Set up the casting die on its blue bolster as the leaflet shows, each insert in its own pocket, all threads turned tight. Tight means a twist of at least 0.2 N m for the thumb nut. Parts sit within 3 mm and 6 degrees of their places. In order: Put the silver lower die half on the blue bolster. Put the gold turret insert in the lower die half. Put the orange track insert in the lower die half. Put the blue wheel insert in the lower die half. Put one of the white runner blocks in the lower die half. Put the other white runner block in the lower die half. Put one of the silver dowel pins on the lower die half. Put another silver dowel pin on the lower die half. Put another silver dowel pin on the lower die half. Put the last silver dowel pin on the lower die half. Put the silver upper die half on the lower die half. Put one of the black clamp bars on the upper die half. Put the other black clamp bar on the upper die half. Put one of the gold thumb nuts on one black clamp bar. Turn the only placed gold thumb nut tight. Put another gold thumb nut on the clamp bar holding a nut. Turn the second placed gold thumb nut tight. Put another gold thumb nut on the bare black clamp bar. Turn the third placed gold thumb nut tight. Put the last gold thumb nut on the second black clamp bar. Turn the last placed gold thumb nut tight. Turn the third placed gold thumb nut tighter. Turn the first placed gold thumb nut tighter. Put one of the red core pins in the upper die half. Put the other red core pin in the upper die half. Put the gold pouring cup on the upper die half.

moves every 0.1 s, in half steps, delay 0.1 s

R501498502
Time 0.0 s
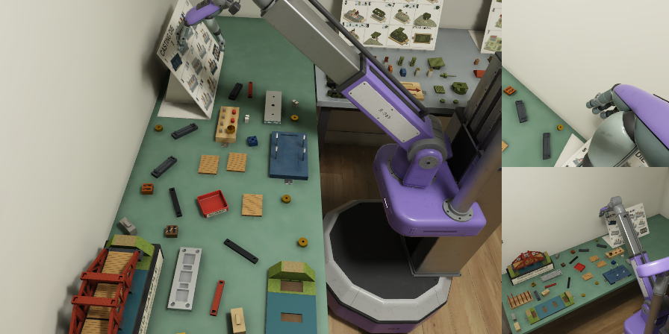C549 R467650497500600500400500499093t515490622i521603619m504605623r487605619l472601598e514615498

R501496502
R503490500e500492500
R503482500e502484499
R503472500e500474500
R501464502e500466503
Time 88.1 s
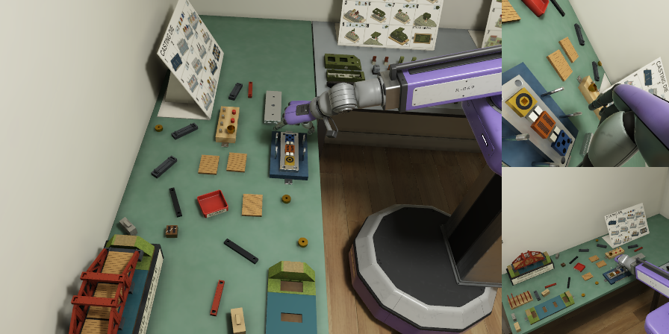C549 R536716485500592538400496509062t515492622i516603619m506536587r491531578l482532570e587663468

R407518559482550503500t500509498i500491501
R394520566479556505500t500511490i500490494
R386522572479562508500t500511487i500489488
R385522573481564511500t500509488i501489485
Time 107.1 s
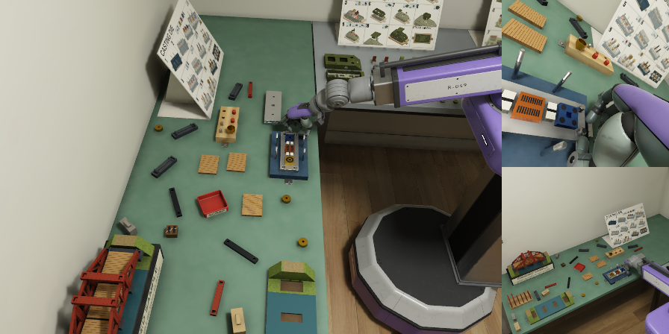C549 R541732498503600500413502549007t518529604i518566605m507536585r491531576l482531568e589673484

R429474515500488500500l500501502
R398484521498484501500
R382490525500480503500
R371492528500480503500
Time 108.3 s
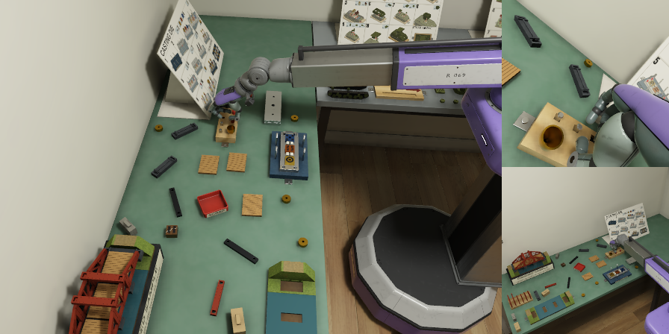C549 R481728510501600500402501518007t518529604i518566605m507536586r491532578l482532570e533672503

R492504503500498503500
hold
hold
hold
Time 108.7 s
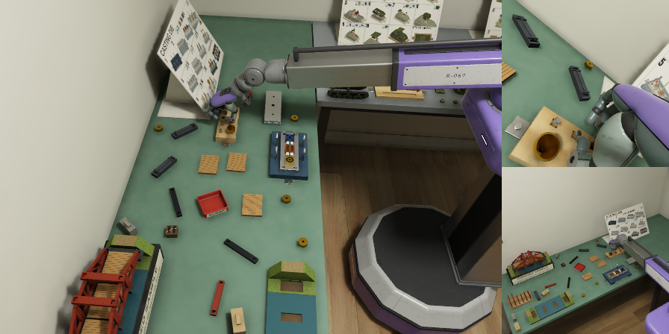C549 R478730511500600500401500516007t518529604i518566605m507536586r491532578l482532570e530674504

R503512500
R504524499
R504526499
R502518499
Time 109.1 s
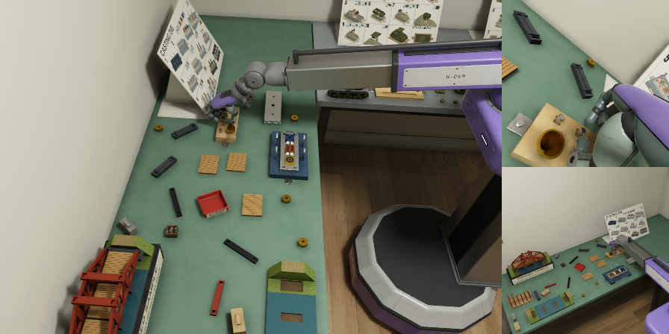C549 R479733510500600500401500516007t518529604i518566605m507536586r491532578l482532570e530676504

R500508500
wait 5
R503496500
hold
hold
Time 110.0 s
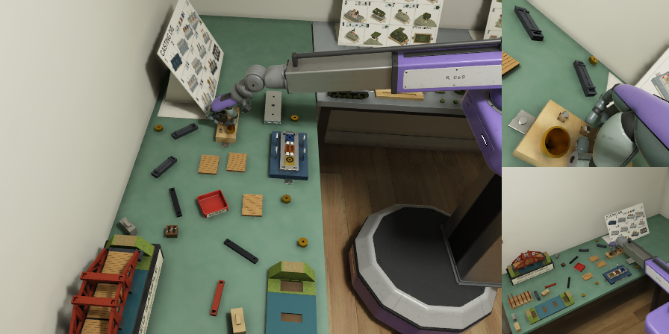C549 R478735510500600500401500516007t518529604i518566605m507536586r491532578l482532570e530679504

hold
Rt499503500i500497500
Rt500505501i501496500
Rt500505500i501496499
Rt500503500i500498500
R503498500t500502500i500501500
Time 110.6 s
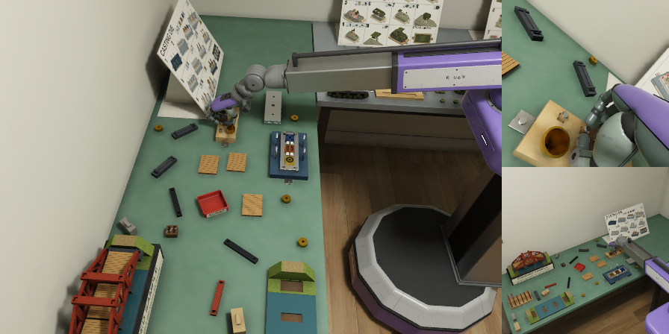C549 R478735510500600500401500516002t518533604i518563605m507536586r491532578l482532570e530678504

hold
Rt500502500i500501500
Rt500503500
hold
Rt500503500
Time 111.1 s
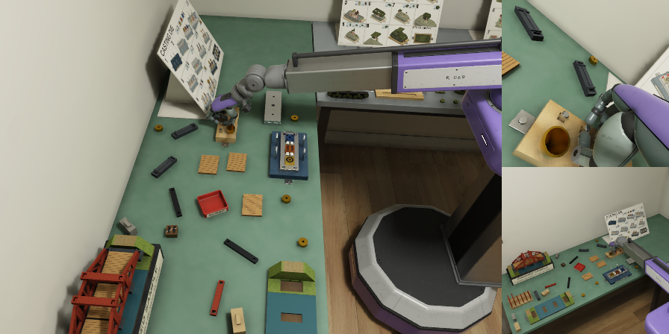C549 R479735510500600500401500516000t518536604i518564605m507536586r491532578l482532570e530678504

hold
hold
Rt500498499
Rt500499498i500497499m500499498r500499497l501500499
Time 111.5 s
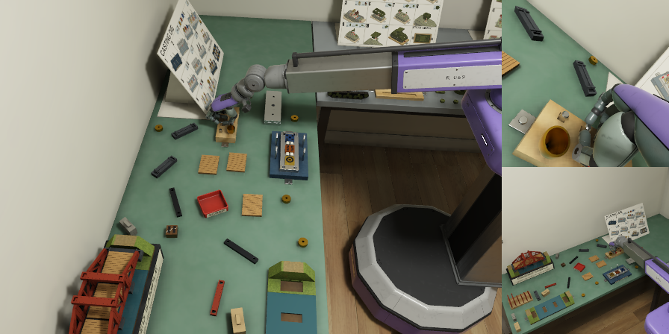C549 R479735510500600500401500516000t518538604i518564605m507537586r491532578l482532570e530678504

Rm500498496r500499496l501499497
Rm500498496l501499496
Rt500501500m500498496r500499496l501499497
Ri500499500m500499496r500499496l501500497
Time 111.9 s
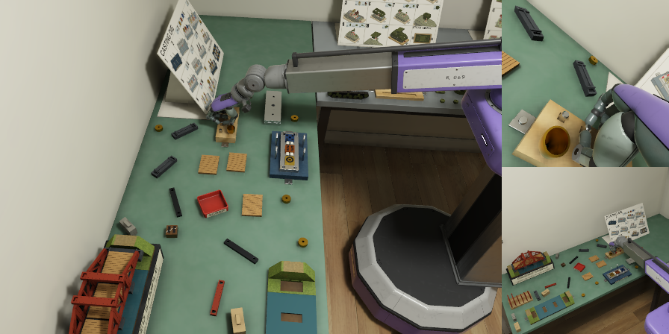C549 R479735510500600500401500516000t518537603i518562604m507535583r491531575l482531567e530678504

R503494500r500499496
R503488500t500501500i500499500r500499496
R503482500
R501480502t500501500
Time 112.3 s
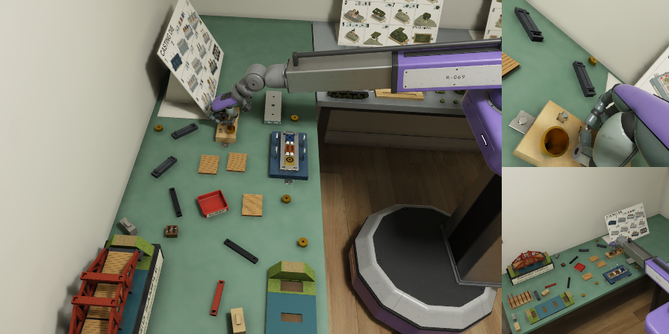C549 R479734510500600500401500516000t518538603i519561604m507534579r491530571l482531564e531678504

R503474500i500498499m500500499
R505464496500502500500t500502499
R513454488500504500500
R527446475500508500500
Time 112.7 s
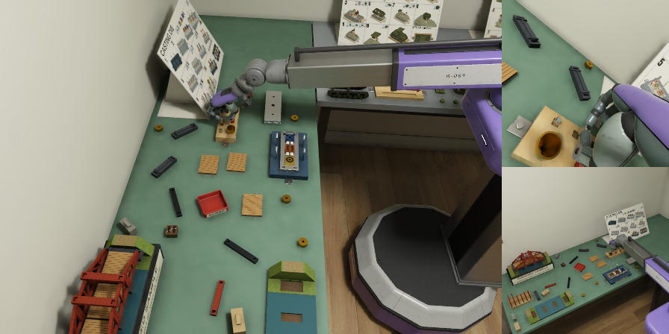C549 R479728510500600500401500517000t517538603i519560604m507534578r491530571l482531563e531674504

R545446460500512500500
R564454442500518500500
R578466427500522500500
R587476419500524500500
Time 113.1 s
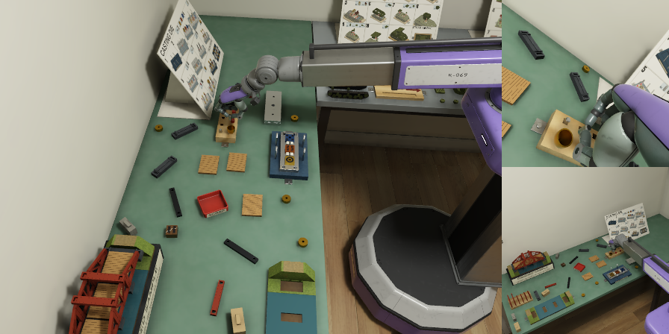C549 R488719501500600500404500526000t517538603i519560604m507534578r491530571l482531563e539665495

R590486413500526500500
R593494411500526500500
R593500411499526498500
R593504411499526498500
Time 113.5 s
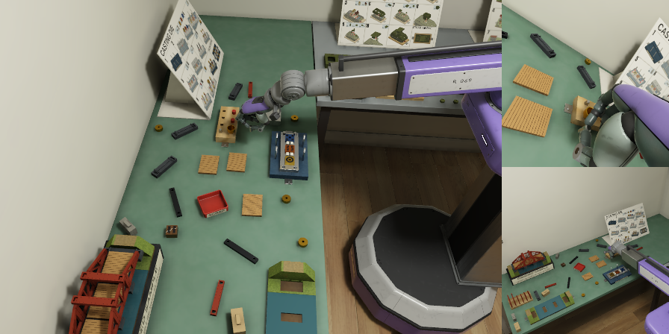C549 R506717484499600500410499543000t517538603i519560604m507534578r491530571l482531563e556662477

R591512415499526498500
R585522420500524497500
R572532432500520497500
R555540447499516498500
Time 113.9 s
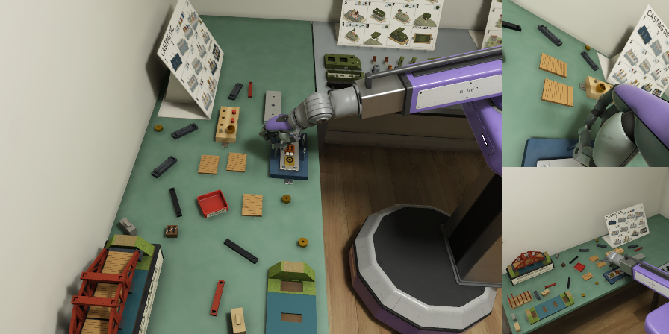C549 R523720468500600500418499557000t517538603i519560604m507534578r491530571l482531563e571664459

R539544466499510498500
R521540482499506498500
R510532493
R503518498
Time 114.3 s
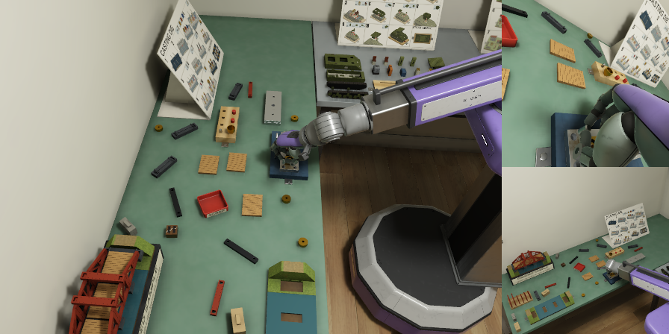C549 R529727461500600500422500562000t517538603i519560604m507534578r491530571l482531563e577670451

R503506500500500500500
R501500502
hold
hold
hold
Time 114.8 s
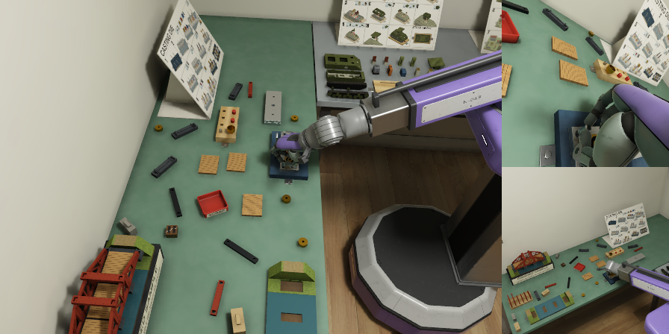C549 R529730461500600500422500563000t517538603i519560604m507534578r491530571l482531563e577672451

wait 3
R502502503505500504500
R504504502509500506500
R504504499508500504500
R502504499
R501506502
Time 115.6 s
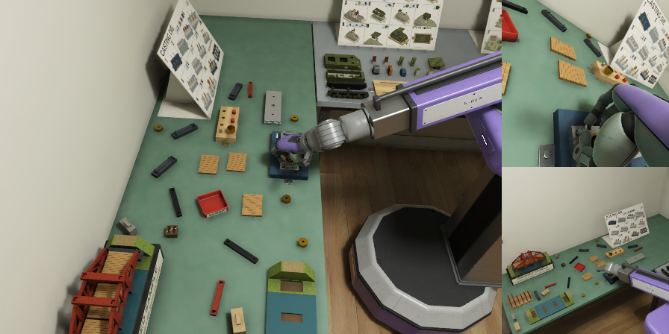C549 R530730461498600504422496563000t517538603i519560604m507534578r491530571l482531563e579674449

R501508502
R501508502
R501508502
hold
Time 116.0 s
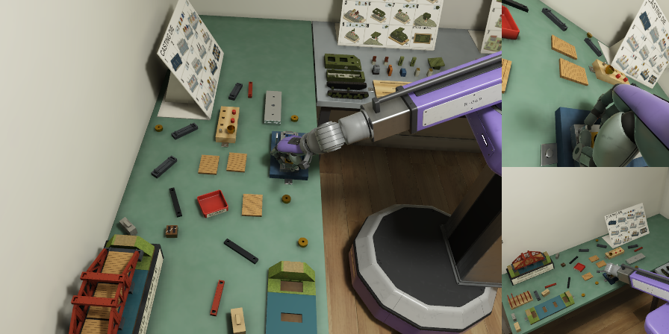C549 R530732461498600505422495563000t517538603i519560604m507534578r491530571l482531563e578675449

hold
hold
Ri500499500r500500499
Rt500501500i500499500
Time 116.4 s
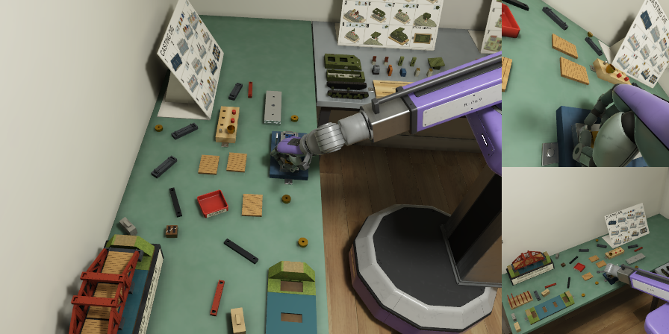C549 R530733461498600505422495563000t517538603i519560604m507534578r491530571l482531563e578676449

Rt500499500i500501500r499500500
Rr499500500
Rt500498501i500501500r500500499
Rt500498500i500501500r500500499
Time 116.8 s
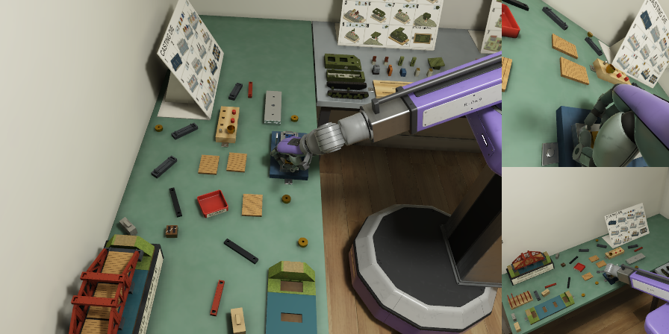C549 R530733461498600505422495563000t517538603i519561604m507534578r491530571l482531563e578676449

Rt500497500i499503501
Rt500494500i499504501m500501503r500500502l500500502
Rm500501505r500501503
Rt500495500i500502500m500501506r500501503l500501502
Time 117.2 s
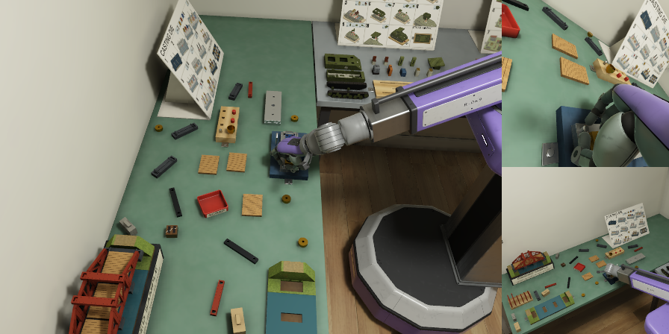C549 R530733461498600505422495563000t517534603i518564605m507534579r491530572l482531564e578676449

Rm499501505r500501503l500501502
Rt500499500i500501500m499501503r500501503l500501502
R501494502m499501502r500501503l500501505
R503480500
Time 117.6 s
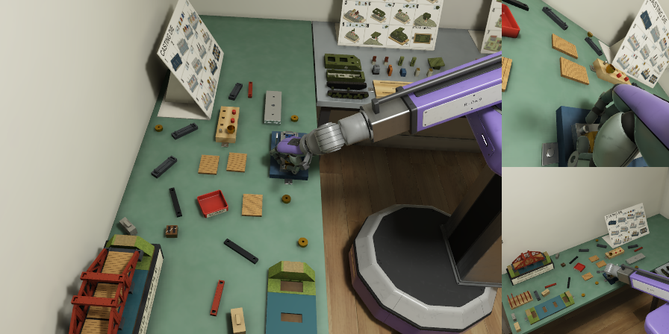C549 R530733461498600505422495563006t517530603i518566605m506535585r491531576l482532566e578676449

R500462503m500501501r500500501
R490442510500492500500
R474432522500480500500
R446446545497460500500
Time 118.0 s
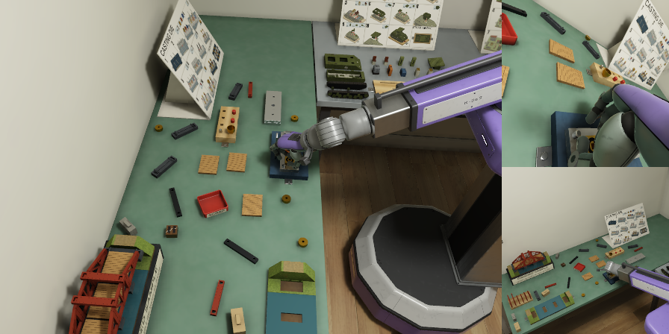C549 R529726462498600505421495561006t518530604i518566605m506536586r491532578l482532570e578671450

R417468566496442498500
R398486581496430498500
R393494587497424500500
R393496587498424501500
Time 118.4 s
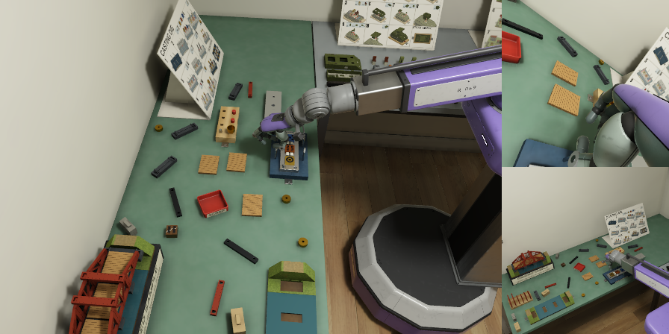C549 R515719472499600502405498531006t517530604i518566605m506536586r491532578l482532570e568664467

R393500587498424501500
R393506587498424501500
R396514584497426500500
R407524573497434500500
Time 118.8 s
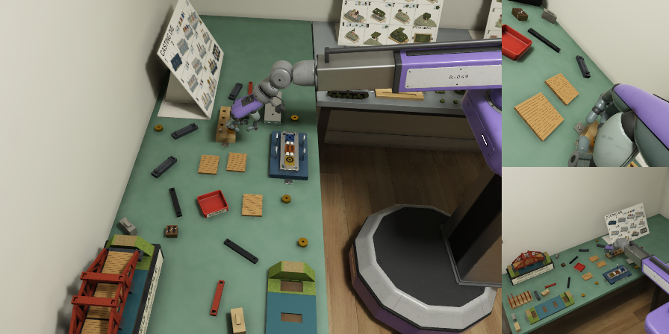C549 R494720488499600501402500480006t517530604i518566605m506536586r491532578l482532570e545665493

R422534560497444500500
R450542540498464501500
R472542523500480500500
R492528509500492500500
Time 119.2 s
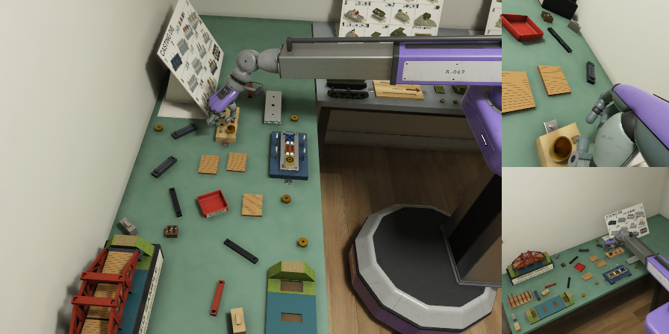C549 R478726500500600500416500445006t517530604i518566605m506536586r491532578l482532570e524671513

hold
R501500502
hold
hold
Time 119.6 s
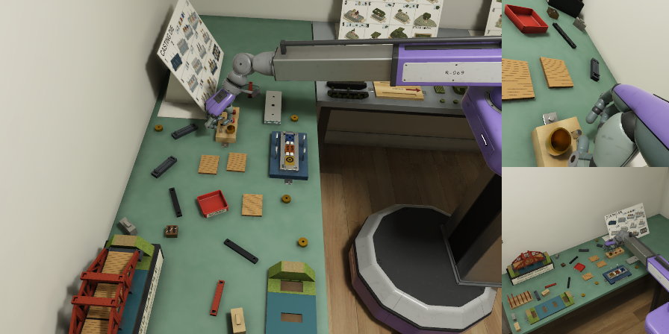C549 R477730502500600500419500442006t517530604i518566605m506536586r491532578l482532570e522674514

R503512500500498500500
R502524499
R502526499
R502518499
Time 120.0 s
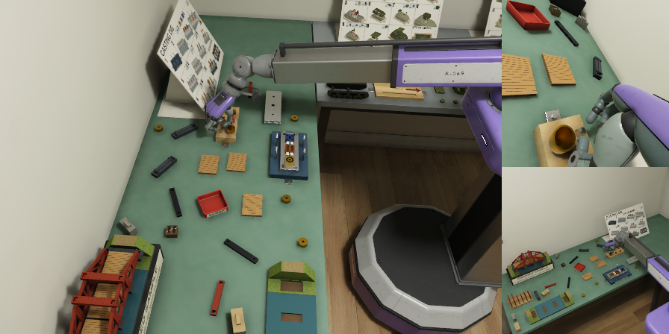C549 R477733501500600500419500441006t517530604i518566605m506536586r491532578l482532570e521677514

R503508500
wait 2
Rt500503500i500497500
Rt500505501i500496500
Ri500496500
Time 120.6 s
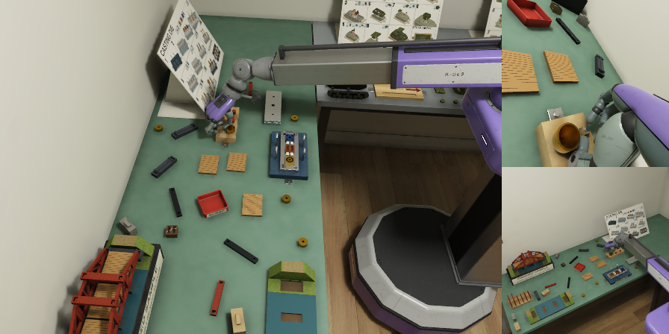C549 R477735501500600500419500441006t517530604i518566605m506536586r491532578l482532570e521679514

Rt500503500i501496499
Ri501496500
Ri501496499
Rt500502500i500496499
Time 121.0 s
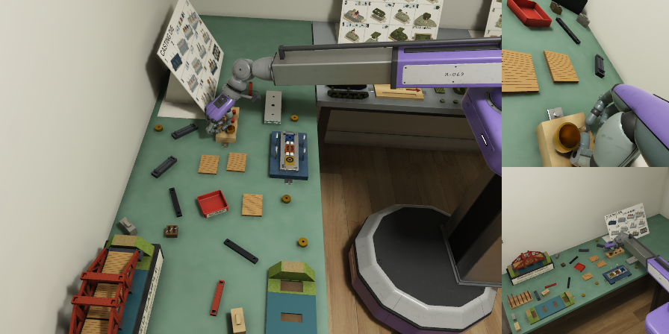C549 R477735501500600500419500441000t517535604i519561604m506537586r491532578l482532570e521679514

Rt500503500i500496499
Ri500498500
Rt500501498i500498499m500499499r500499498l501500499
R501496502m500498496r500499496l501499497
